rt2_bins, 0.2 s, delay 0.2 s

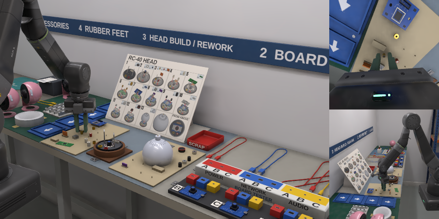R 480 -40 28, 0 0 -100, 44 -90 0, 21. Base. Camera -630 -959 596, 84 43 -33, 45 -89 1

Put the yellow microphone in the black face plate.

0 129 128 127 128 128 128 239 128 128 128
